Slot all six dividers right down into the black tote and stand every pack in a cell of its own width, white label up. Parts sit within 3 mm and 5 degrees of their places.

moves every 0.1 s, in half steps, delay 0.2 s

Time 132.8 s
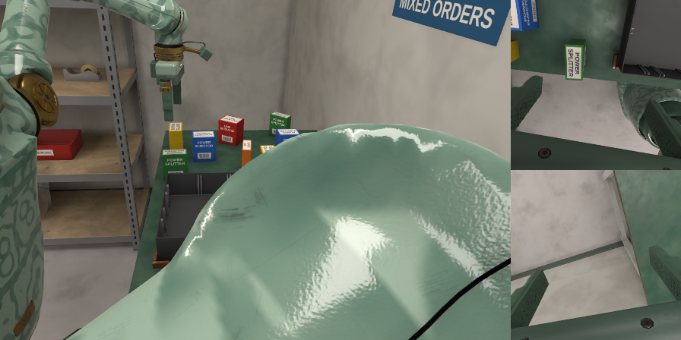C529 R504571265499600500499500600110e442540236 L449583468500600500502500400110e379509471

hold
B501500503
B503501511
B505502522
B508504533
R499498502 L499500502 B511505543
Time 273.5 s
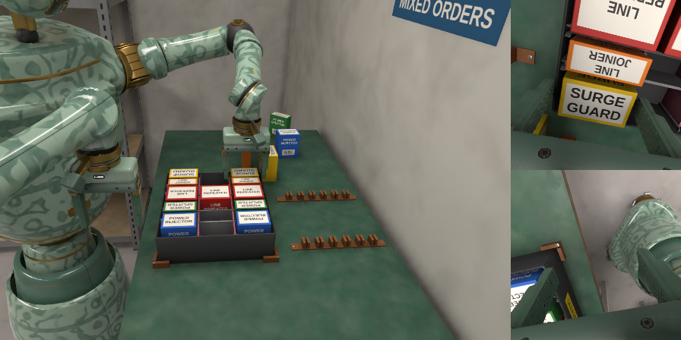C529 R434609387500600500401500489086e398566326 L494620452499600500401499488086e487545522

L498478499
L502458507500500500494
L518450540
L535454576500498500491
L549472603
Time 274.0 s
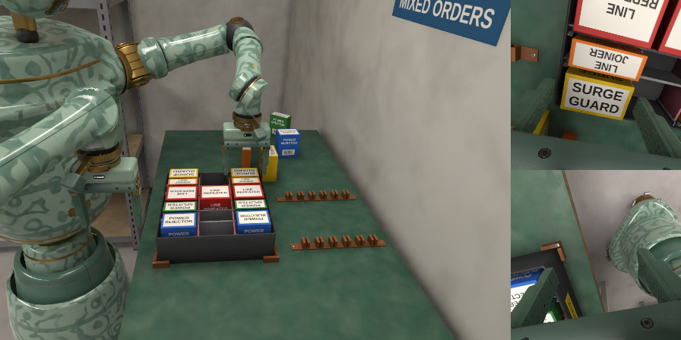C529 R434609387500600500401500489086e397566326 L495614454499600500401499488080e485543526

L554492612500498500494
L550504605
L542510590
L528512564
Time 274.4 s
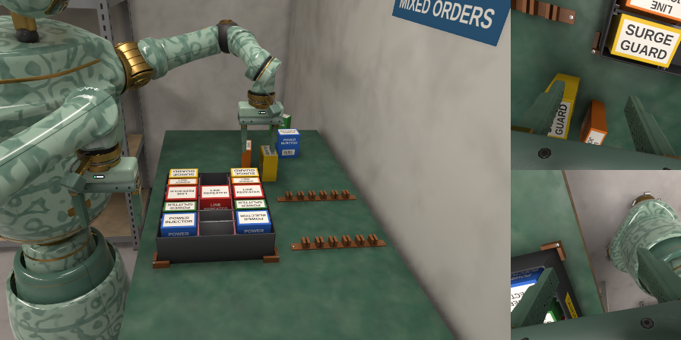C529 R434609387500600500401500489086e397566326 L506609475499600498401499487066e474551543

L517512538
L508506517
hold
hold
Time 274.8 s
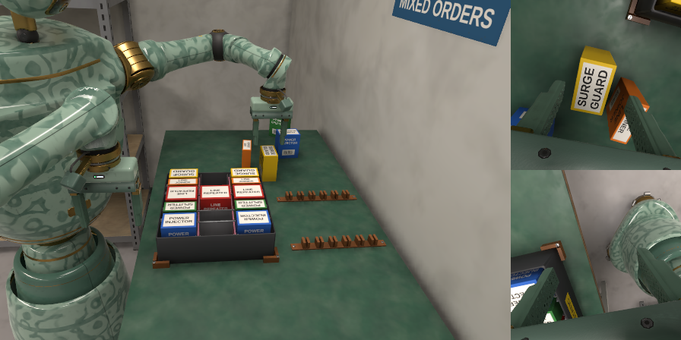C529 R434609387500600500401500489086e397566326 L511611486499600499401499487066e471556547

hold
L500510500
L500520500
L498532499
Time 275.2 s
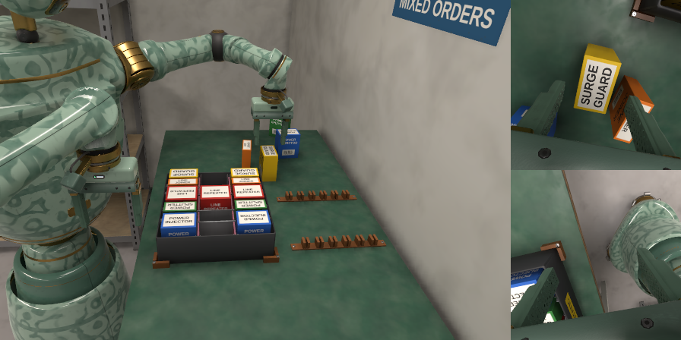C529 R434609387500600500401500489086e398566326 L512612486500600499401500487066e471556547

L498538499502500501500
L500530500
L499518502
hold
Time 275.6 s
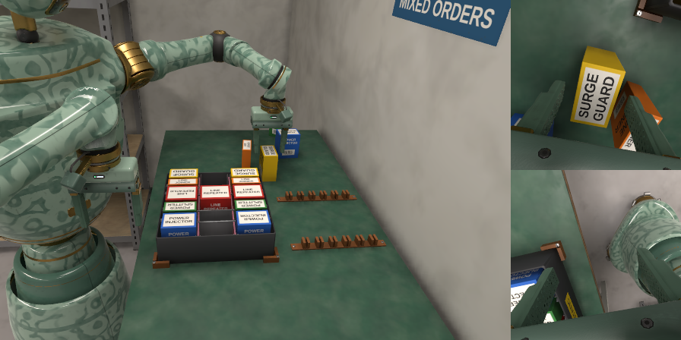C529 R434609387500600500401500489086e398566326 L512619486499600500401499487066e472556546

hold
hold
L498498499500500500472
hold
L500500500
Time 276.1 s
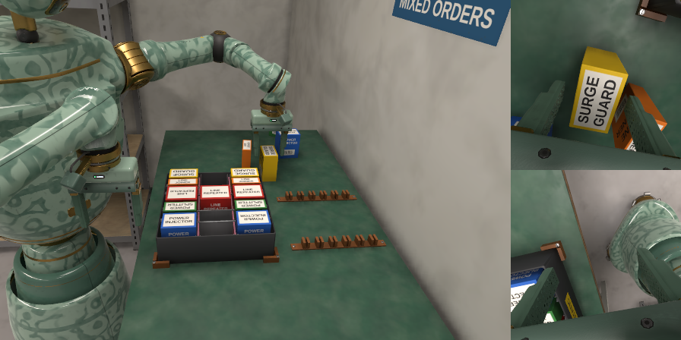C529 R434609387500600500401500489086e398566326 L511620486499600500401499487066e471556546

L500500500
L500496500
L500478500501500498495
L498452499
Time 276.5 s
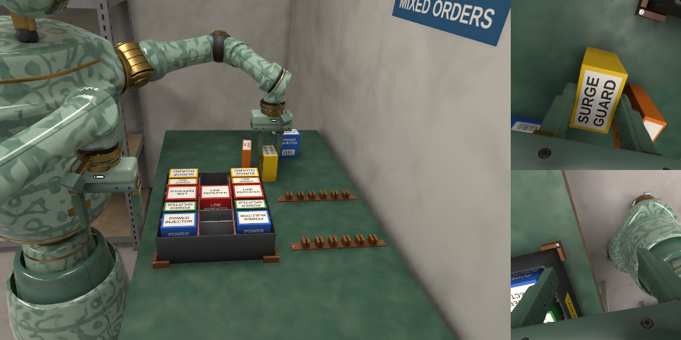C529 R434609387500600500401500489086e398566326 L511620486499600500401499487042e471556546

L498416499
L495390496500496500500e505484497
L481386480500476500500e509474490
L461404462499452502500
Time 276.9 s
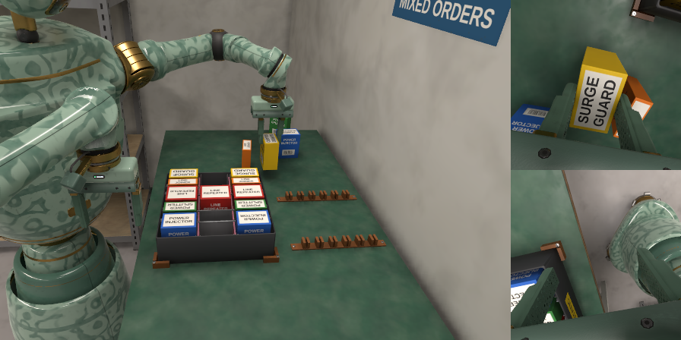C529 R434609387500600500401500489086e398566326 L511604486500600500401500486041e471554546

L441440442499430502500
L428476428500414500500
L424496423499408502500
L422500422499408502500e520446458
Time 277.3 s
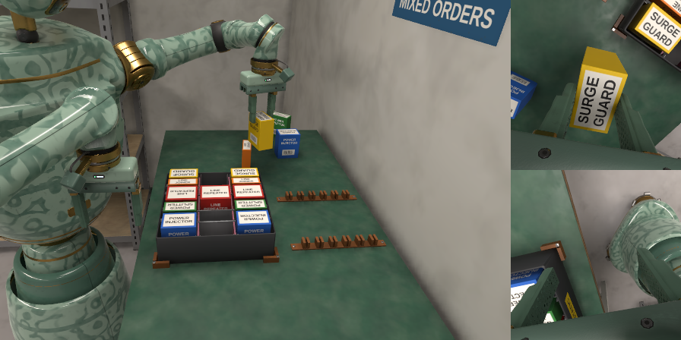C529 R434609387500600500401500489086e398566326 L500591475500600500419500442041e474545542

L422500422499408502500e520440450
L423504425498410501500e516436442
L430508431498416499500e513436439
L443516443498430501500
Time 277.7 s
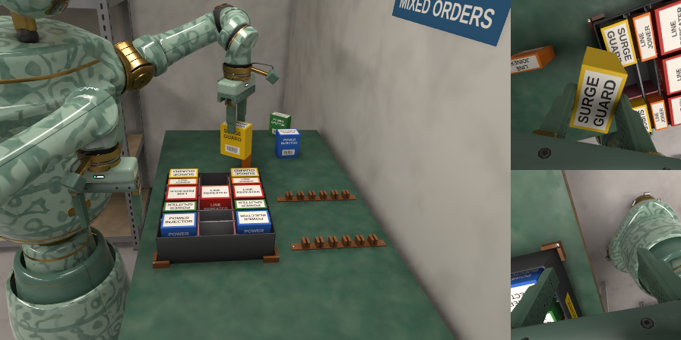C529 R434609387500600500401500489086e398566326 L484591459499600501474501404041e478532531

L461520462498452501500
L477522479498474501500
L490516491500490500500
L497510497500496500500
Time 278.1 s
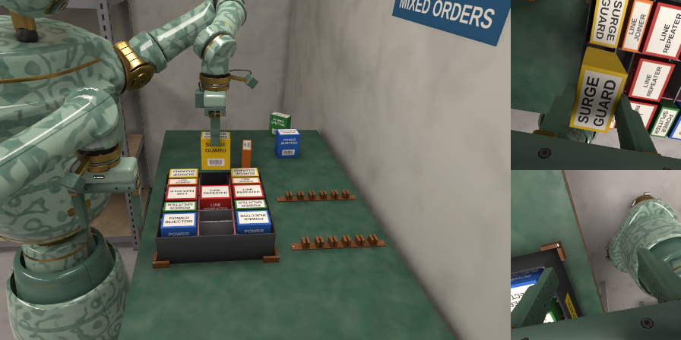C529 R434609387500600500401500489086e397566326 L475595451499600500511500401041e479524521

hold
hold
hold
L499506502
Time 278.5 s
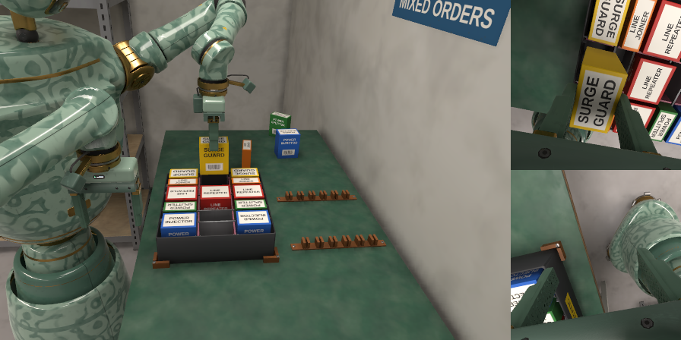C529 R434609387500600500401500489086e397566326 L475597450499600500512500401041e480524520

L499514502498502499500
L499520502
L500524500
L500526500
L500526500e509516496
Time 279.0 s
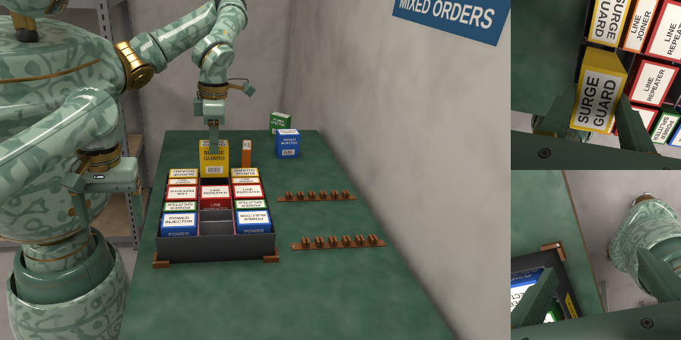C529 R434609387500600500401500489086e397566326 L475600450499600499511499401041e481526520

L499526502e511520499
L498526501
L498532499
L498542499
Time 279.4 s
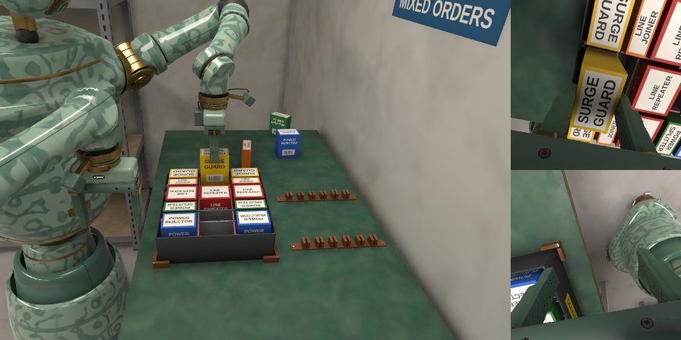C529 R434609387500600500401500489086e397566326 L475606450499600499511499401041e483530520

L500548500
L499546502
L499534502e510522492
L500520500
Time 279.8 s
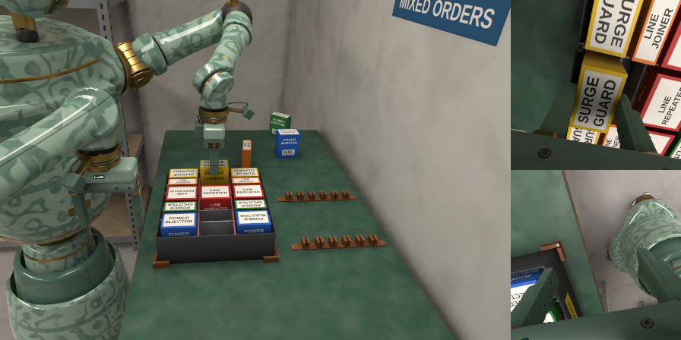C529 R434609387500600500401500489086e397566326 L475616450498600499511500401041e486533517

L500508500
hold
hold
L500498500
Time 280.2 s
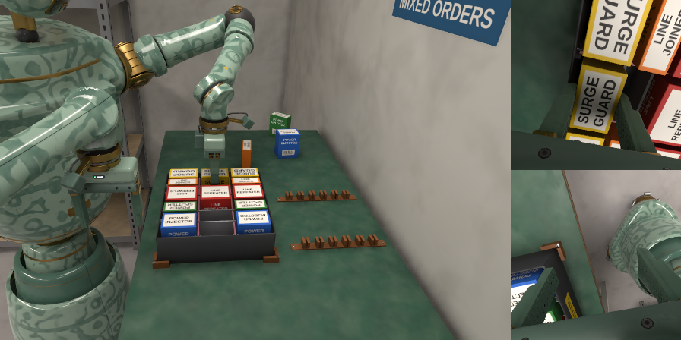C529 R434609387500600500401500489086e397566326 L475619450498600499511499401041e487535516

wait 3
L498500501500500500517
hold
hold
L500498500
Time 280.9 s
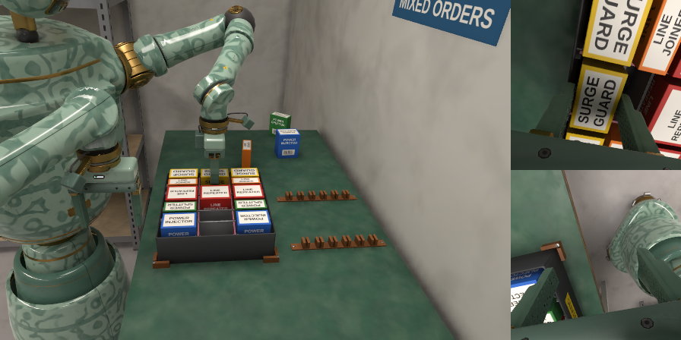C529 R434609387500600500401500489086e397566326 L475619450498600499511499401058e487535516

L500492500
L498476499
L504460516500500500507
L522452550500502500500
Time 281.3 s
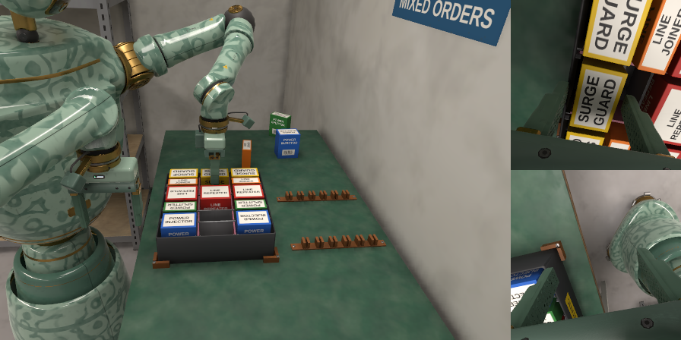C529 R434609387500600500401500489086e397566326 L475617450498600499511499401058e486534517

L535456582500506500515e453542610
L544476603502508501500e445574618
L550494613502508501510e436604611
L549502615502510499500e433628594
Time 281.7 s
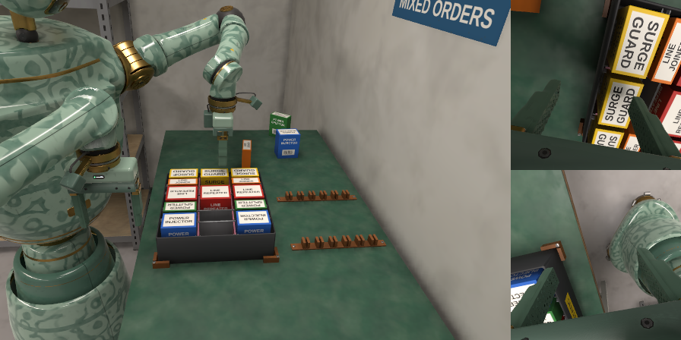C529 R434609387500600500401500489086e397566326 L482609465499600498508499400075e477542537

L546504610502510499506e434628565
L542506597e443610540
L533510575504504499500
L520512549504504499500
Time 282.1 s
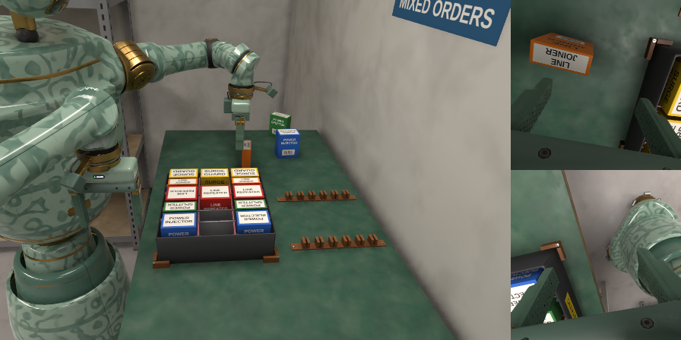C529 R434609387500600500401500489086e397566326 L492609487499600498502498400091e462569553

L509510527
L505504514
L501502504
hold
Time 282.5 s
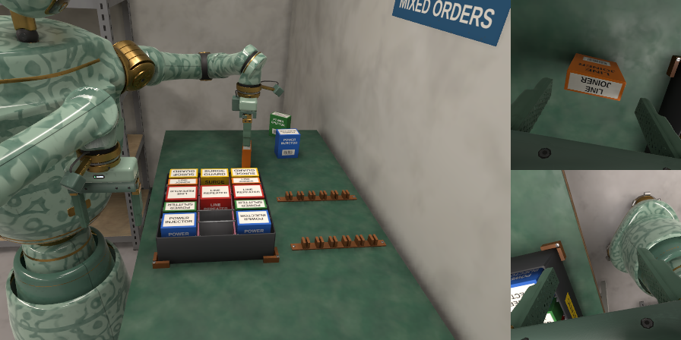C529 R434609387500600500401500489086e397566326 L495611494499600499500499400091e459575554

hold
L500506500
L500516500
L501524498
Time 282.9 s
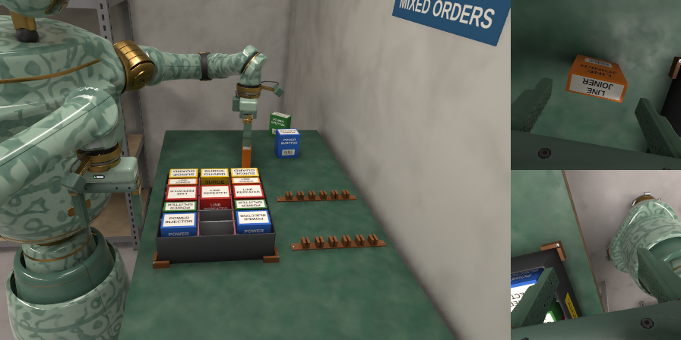C529 R434609387500600500401500489086e397566326 L495612494499600500500500400091e459575554

L500530500
L498524499
L498514499
L498506499
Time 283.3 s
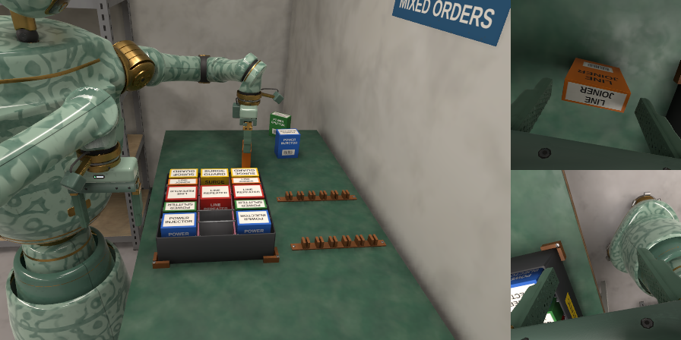C529 R434609387500600500401500489086e397566326 L495618494499600500500500400091e458577554

hold
hold
L500498500500502500475
hold
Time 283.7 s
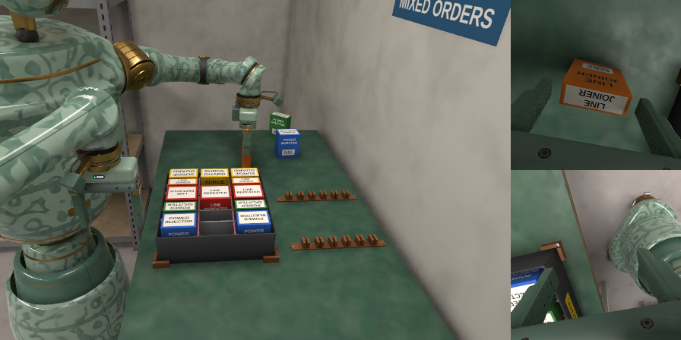C529 R434609387500600500401500489086e397566326 L495618494499600499500499400091e457578554

hold
hold
L500496500
L500482500500500500495
L498462499
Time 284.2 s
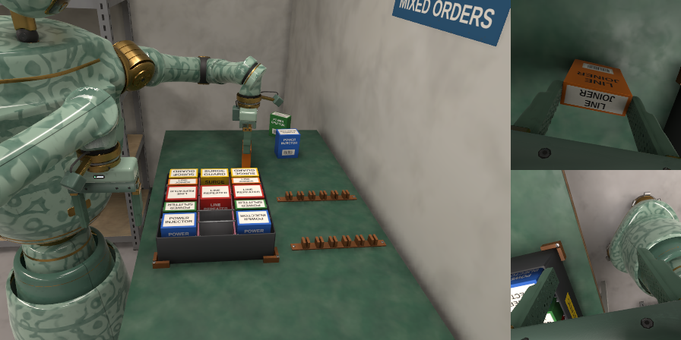C529 R434609387500600500401500489086e397566326 L495618494499600499499499400069e458578554

L494432492500506500500
L491408479500516500500
L484404454500534500500
L475416431500552500500
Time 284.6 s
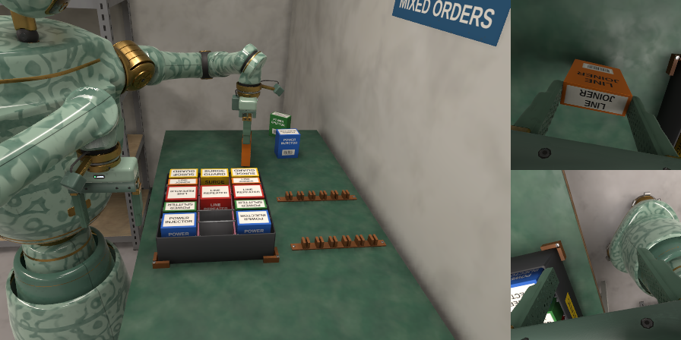C529 R434609387500600500401500489086e397566326 L494605492500600500494500400069e461570554

L469438410500568500500
L464462399500578500500
L463484394500582500500
L461496392498582501500e548424416
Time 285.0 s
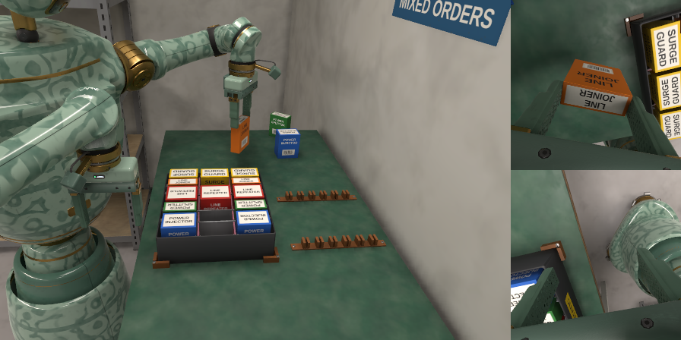C529 R434609387500600500401500489086e397566326 L488592475500600501449501414069e472546544

L463502392498582501500e548446407
L464504397498580501500e544458400
L469506409498570501500e536472414
L473506426498556501500e528486427
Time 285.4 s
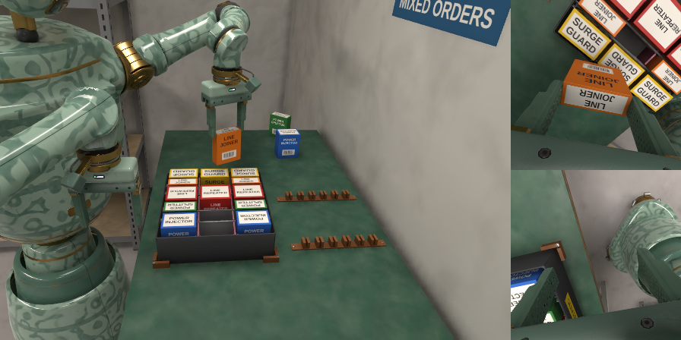C529 R434609387500600500401500489086e398566326 L480592452499600501409500458069e482531524

L482510452498538501500
L491512473498522499500
L497510487498510499500
L499506498
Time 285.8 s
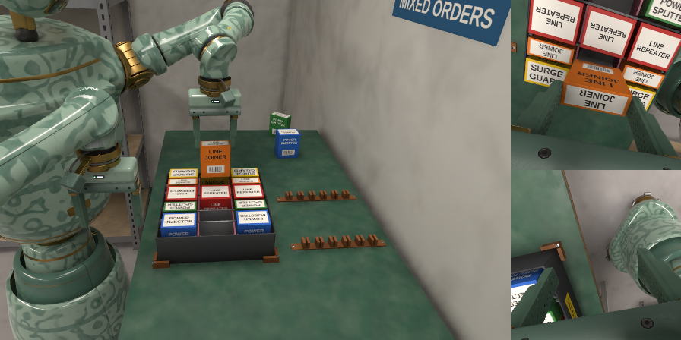C529 R434609387500600500401500489086e397566326 L476594441499600501401499487069e486530512

hold
hold
L500500500
hold
hold
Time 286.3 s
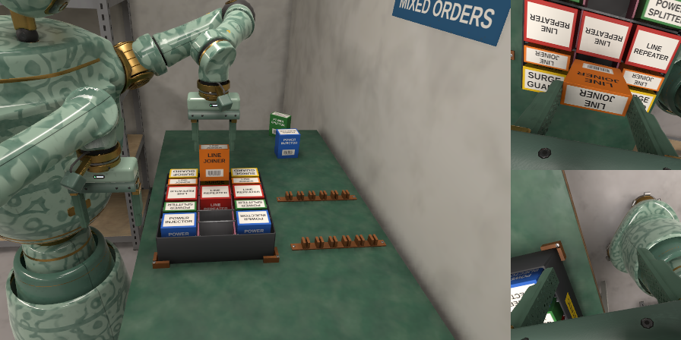C529 R434609387500600500401500489086e397566326 L476595440499600500401499488069e486530512

hold
L498508499
L500518500
L500524500
L500526500
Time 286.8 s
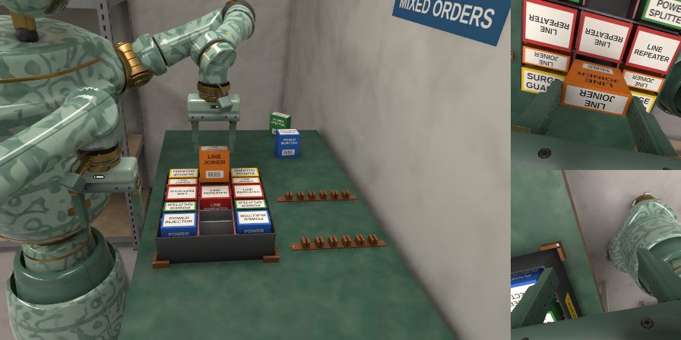C529 R434609387500600500401500489086e397566326 L476597440499600500401499488069e487531511

L498528499
L498530501
L498530501e508520500
L499532502e509524498
